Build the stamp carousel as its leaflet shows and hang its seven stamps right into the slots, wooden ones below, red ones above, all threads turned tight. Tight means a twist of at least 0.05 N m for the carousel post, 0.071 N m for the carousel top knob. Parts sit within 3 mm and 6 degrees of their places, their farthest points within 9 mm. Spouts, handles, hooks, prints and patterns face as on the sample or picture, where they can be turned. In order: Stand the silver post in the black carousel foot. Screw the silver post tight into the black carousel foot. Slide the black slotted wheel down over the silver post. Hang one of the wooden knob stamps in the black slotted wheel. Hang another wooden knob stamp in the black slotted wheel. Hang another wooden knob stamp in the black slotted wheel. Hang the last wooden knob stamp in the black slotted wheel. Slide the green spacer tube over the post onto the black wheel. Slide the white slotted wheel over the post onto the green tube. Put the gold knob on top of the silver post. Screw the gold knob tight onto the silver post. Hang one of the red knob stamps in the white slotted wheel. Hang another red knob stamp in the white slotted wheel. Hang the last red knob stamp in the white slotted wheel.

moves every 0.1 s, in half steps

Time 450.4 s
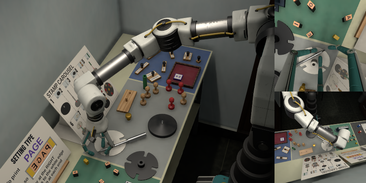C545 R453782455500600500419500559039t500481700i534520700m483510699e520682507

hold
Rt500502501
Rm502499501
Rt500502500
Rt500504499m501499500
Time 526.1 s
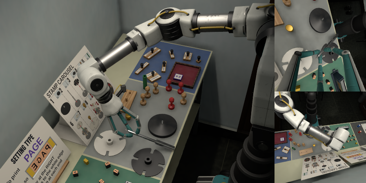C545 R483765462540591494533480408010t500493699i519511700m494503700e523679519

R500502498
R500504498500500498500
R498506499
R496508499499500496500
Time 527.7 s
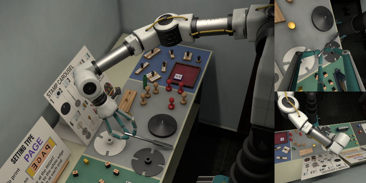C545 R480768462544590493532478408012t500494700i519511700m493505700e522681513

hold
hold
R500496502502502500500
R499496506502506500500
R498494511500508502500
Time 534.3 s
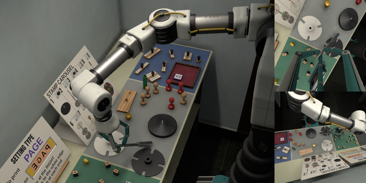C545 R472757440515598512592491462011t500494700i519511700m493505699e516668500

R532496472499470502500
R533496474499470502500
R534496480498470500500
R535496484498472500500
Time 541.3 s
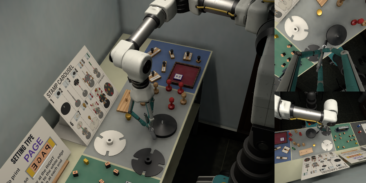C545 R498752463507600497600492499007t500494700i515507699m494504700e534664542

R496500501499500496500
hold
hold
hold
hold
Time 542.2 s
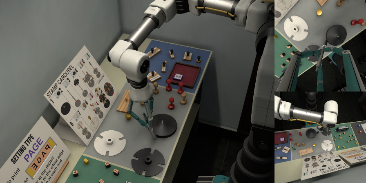C545 R497752463509600497600491499010t500494700i519510699m494503700e534664541

Ri500501501m501500500
hold
hold
hold
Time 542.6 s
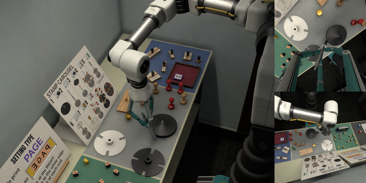C545 R497752463509600497600491499011t500494700i519511699m494503700e534664541

hold
Rt500496500i495497500m497502499
hold
Ri495498500m497502500
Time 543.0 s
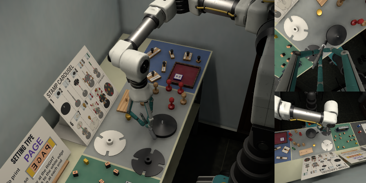C545 R497752463509600497600491499012t500490700i515508699m491505699e534664541

Rt500499500i498499500
hold
hold
hold
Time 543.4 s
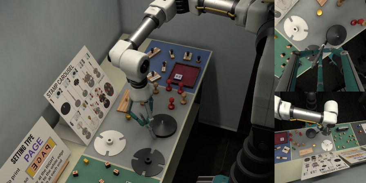C545 R497752463509600497600491499013t500489700i514508699m490505700e534664541

hold
hold
hold
hold
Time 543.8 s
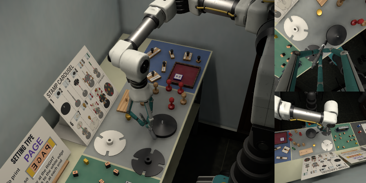C545 R497752463509600497600491499013t500489700i514508699m490505700e534664541

R501502498
R502504500
R504506499
R504506501
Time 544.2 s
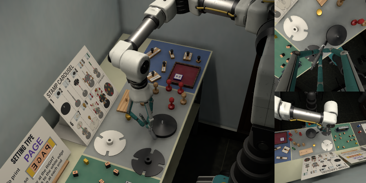C545 R498753463509600497600491499012t500489700i514508699m490505700e534665542

R506508501
R508508500
R511506502500500502500
R513504501501500504500
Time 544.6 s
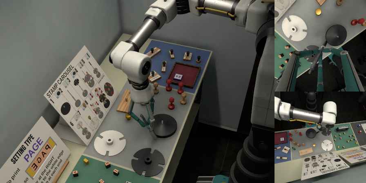C545 R499754464508600497600492499013t500489700i514508699m490506700e535666542

R513504503
R513504503503500505500
R515504503
R517502502503500505500
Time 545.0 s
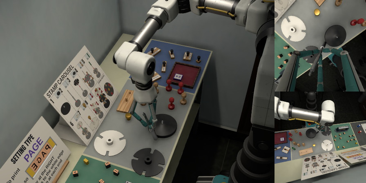C545 R501755465506600498600494499013t500489700i514508699m490506700e536665543

R515502503
R515502505503500505500
R515502505
R516502507503500503500
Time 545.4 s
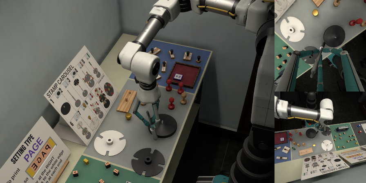C545 R503756466503600499600497499013t500489700i514508699m490506700e537665545

R514502507501500504500
R512502507501500504500
R510502508
R511502510502500501500
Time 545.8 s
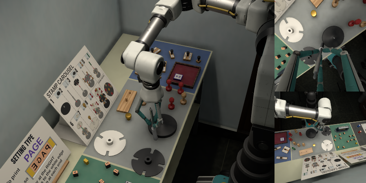C545 R504756467502600499600498499013t500489700i514508699m490506700e538665547

R509502510502500501500
R509502510
R508502508500500502500
R506502507500500502500
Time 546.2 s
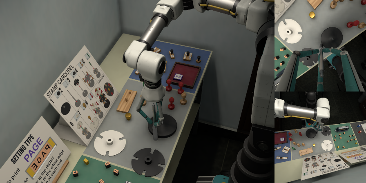C545 R505757469501600500600499499013t500489700i514508700m490506700e540665548

R505500503
R502500501
hold
R502498500
hold
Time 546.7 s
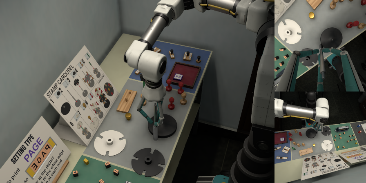C545 R506757470500600500600500499013t500489700i514508700m490506700e540665549

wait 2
R501498498
hold
R503498497
R505498495
hold
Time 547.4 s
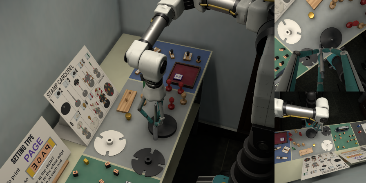C545 R506757470500600500600500499013t500489700i514508700m490506700e541665549

R505500495
R505500495
hold
R503498497
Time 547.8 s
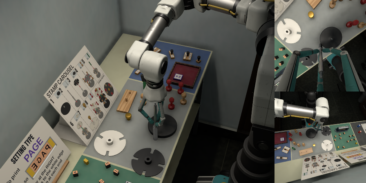C545 R507757469500600500600500499013t500489700i514508700m490506700e540665549

hold
hold
Rt500504500i498499500m503498500
R501498498500498502500t500506500i496498500m505497500
Rt500506500i496498500
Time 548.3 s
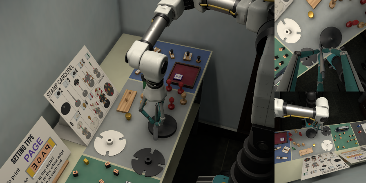C545 R507757469500600500600500499009t500491700i513507700m492505700e540665549

Rt500502499i498499499m502499499
Rt500507497i492495497m509495496
Rt500512495i485491494m515491493
Rt500514494i482489492m518490491
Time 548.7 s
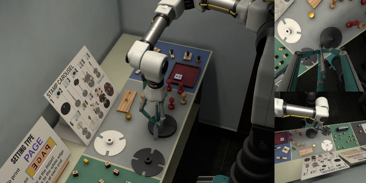C545 R507757469500600500600500500005t500494699i512507700m494503699e541665549

hold
Rt500512495i482488492m517494493
Rt500506498i488490495m511500497
Rm512500497
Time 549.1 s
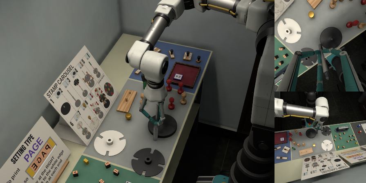C545 R507757469500600500600500500004t500495699i511508700m494501699e541665549

Ri487489494m513500496
Rt500505498i490493496m510500497
Rt500502499i496498499m503499499
R499498496t500499500i500501500m499500500
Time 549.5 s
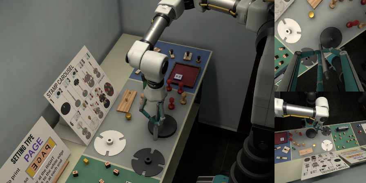C545 R507757469500600500600500500005t500495699i513507700m493502699e541665549

R499498494t500499500i500501500m499500500
R497498495501500498500t500498500i501501500m499501500
R497498495t500498500i502501500m498501500
Rt500498500m498501500
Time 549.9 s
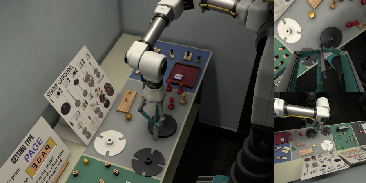C545 R506757469500600501600500499010t500492699i515509700m491503699e540665548

Rt500496500i501500500m498502500
R501498496t500497500i499499500
Ri497499500
Rt500499500i496498499m500502500
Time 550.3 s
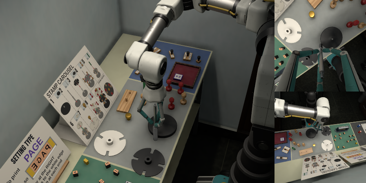C545 R506757469501600501600499500013t500489699i513508700m489504699e540665548

Rm500502500
hold
hold
R501498498500496500500t500493500i505502500m494503500
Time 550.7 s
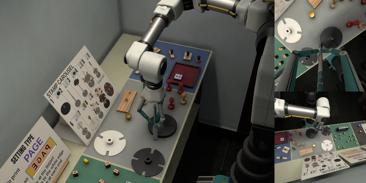C545 R506757469501600501600499500013t500487699i512507699m489506699e540665548

R501498498500490500500t500491500i507504500m492505500
R502498500498480500500
R502498500498468500500
R502498500498446500500e506492509
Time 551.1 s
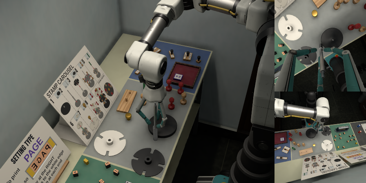C545 R506757469501600500599499511030t500479699i518511699m481511699e540665548

R504498499500424502500
R502498500500398502500
R502498500500378502500
R501498498500362500500
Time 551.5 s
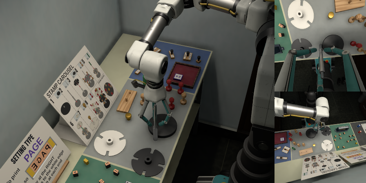C545 R506757469500600500584500554030t500479699i518511699m481511699e540663548

R501500498500354500500e500486500
R501502498500350500500
R501504498500348500500
R501508498500348500500
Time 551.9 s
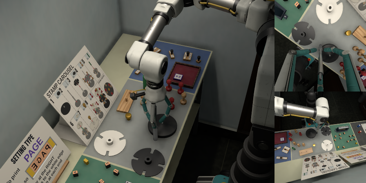C545 R507758469500600500511500599030t500479699i518511699m481511699e539661548

R500512498500348500500
R500516498500348500500e498498499
R501520498500348502500e497498497
R501522498500346502500e497498497
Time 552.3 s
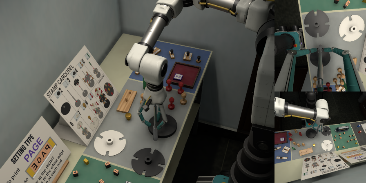C545 R507761469500600500435500576030t500479699i518511699m481511699e539661547

R501522498500346502500e497500497
R501524498500346500500e497502497
R500522498500350500500e497502497
R500520498500362500500
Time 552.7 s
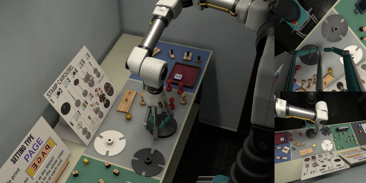C545 R507764469500600500401500514030t500479699i518511699m481511699e538661546

R501518498500378500500
R501514498500404500500
R501510498500432500500
R501504498500460500500
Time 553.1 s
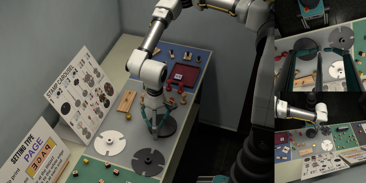C545 R507767469500600499409500458030t500479699i518511699m481511699e537661546

hold
hold
hold
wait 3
R501498498502500501500i499499500m501499500
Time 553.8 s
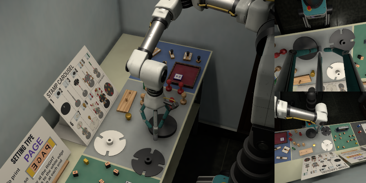C545 R507767469500600499413500450030t500479699i518511699m481511699e537661546

R502500500t500504499i494496498m506496498
Rt500501500i499499500m502499500
Rt500501500i498499500m503499500
Rt500506499i492495498m508496498
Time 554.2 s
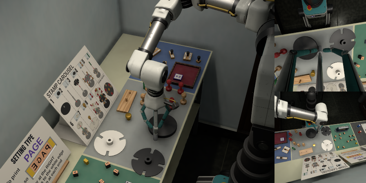C545 R507767469500600500413500450024t500481699i515509699m485509699e537661545

Rt500500501i499499500m501499500
Rt500504499i495497498m506496498
Rt500498501i504503501m496502501
Ri504503502m495503502
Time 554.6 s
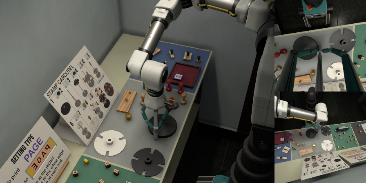C545 R507767469500600500413500450020t500483699i514508699m486508699e537661545

Ri505503502m494503502
Rt500502500i499499500m502499500
R501498498500498500500t500505500i495497500m505497500
Rt500505500m506497500
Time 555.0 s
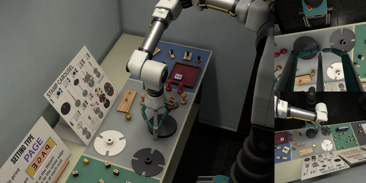C545 R507767469500600500414500450018t500485700i513508700m487508700e537661545

Rt500503499i497498499m504498499
Rt500506497i492496496m509495496
Rt500510496i487493494m513492494
Ri487493495
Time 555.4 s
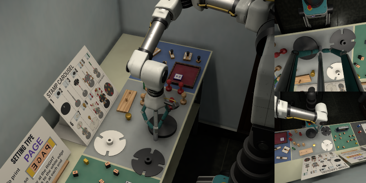C545 R507767469500600500414500449015t500487699i512507699m488507699e537661546

Rm513493495
hold
hold
R500496498
R500494498
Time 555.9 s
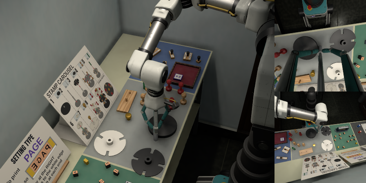C545 R507767469500600500414500449014t500487698i512507699m488507699e537661546

R500490498
R501486496
R501478496
R501470496
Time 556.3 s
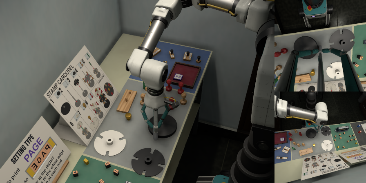C545 R507765469500600500414500449014t500487698i512507699m488507699e537660546

R501460498
R502452500
R502450500
R501452498
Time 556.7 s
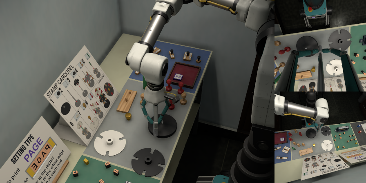C545 R507759469500600500414500449014t500487698i512507699m488507699e538657547

R501462498
R500472498502500500500
R501482498
Rm513492494
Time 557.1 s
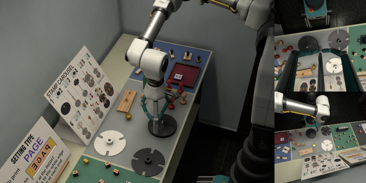C545 R507755469500600501414500449014t500487698i512507699m488507699e538654547

hold
hold
hold
R503498503
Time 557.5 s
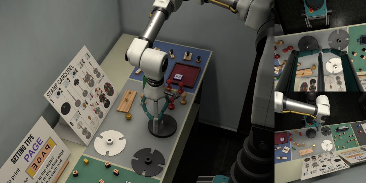C545 R507754469500600501414500449014t500487699i512507699m488507699e538654547

R507498511500498500500
R512498524
R516498535500496500500e530492530
R523498548
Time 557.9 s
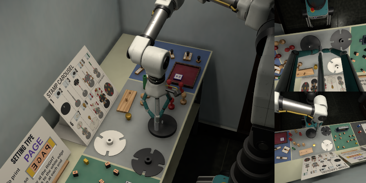C545 R508755473500600501414500448014t500487699i512507699m488507699e541654549

R530498559500496500500
R531500561500496500500
R529502555500496500500
R522504542500496500500
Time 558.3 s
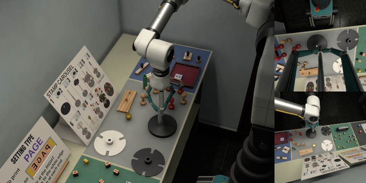C545 R513755483500600500416500446014t500487699i512507699m488507699e549653557

R515506529
R508506519
hold
R502502501
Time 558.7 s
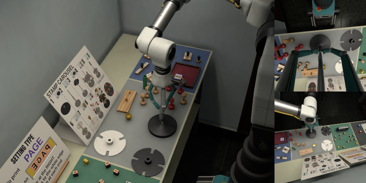C545 R514756486500600500416500445014t500487699i512507699m488507699e552653560

hold
hold
R501498498
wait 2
R501498498
hold
R503500495
R503502495500500498500
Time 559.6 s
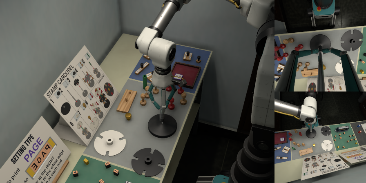C545 R514757486500600500416500446014t500487699i512507699m488507699e552653560

R503504495
R503506495
R501506496
R501506498
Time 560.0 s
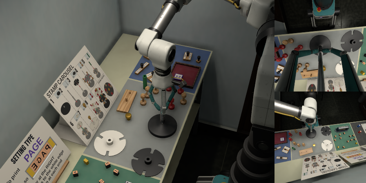C545 R515758486501600500416501445014t500487699i512507699m488507699e552654560

R501504498
R501502498
hold
hold
